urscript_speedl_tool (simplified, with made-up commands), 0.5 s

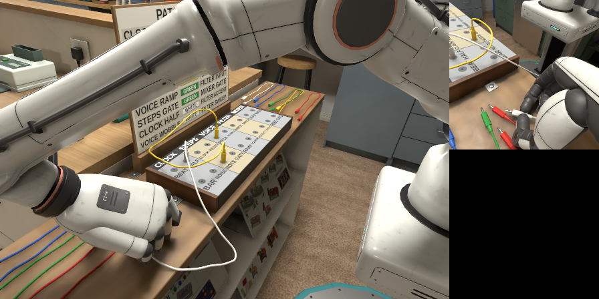R -119 414 397, -1 91 42, 100 0 1, 0, tips 24 52 155, 27 76 157, 9 62 97, -14 57 87, -30 57 78. Base. Camera 421, 3 51 86, 100 -6 0

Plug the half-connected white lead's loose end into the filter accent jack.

speedl(in_tool([0.000, 0.000, -0.042, 0.00, 0.00, 0.00]), a=5)
rq_move(254)
set_thumb([0.000, 0.000, 0.000])
set_index([0.000, 0.000, 0.000])
set_middle([0.000, 0.002, -0.011])
set_ring([-0.002, 0.004, -0.008])
set_little([-0.002, 0.002, -0.006])
set_base([0.000, 0.000, 0.000])
